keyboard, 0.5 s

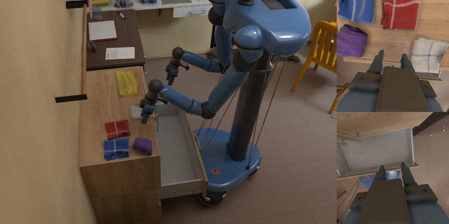R 18 1334 1631, -23 97 -5, -18 1 98, 45. L -125 1245 1199, -30 95 -9, -9 7 99, 50. Base. Camera 2124, 1 71 71, 100 -1 0

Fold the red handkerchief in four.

L> a73 f7 w20 i2 q6 l5
